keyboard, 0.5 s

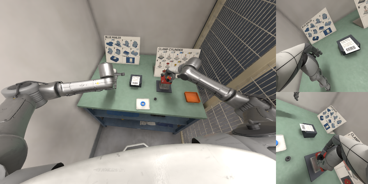R 249 560 523, 0 100 -1, -57 1 82, 10, tips 16 33 134, 16 69 135, 7 49 68, -12 47 60. L -173 546 494, 0 100 0, 16 0 -99, 104, tips 9 10 133, 25 -112 135, 6 -113 135, -11 -113 131. Base. Camera 755, 0 82 58, 100 0 0

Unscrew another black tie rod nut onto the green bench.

R> a29 f62 s53 e20 x10 thumb -1 0 -1
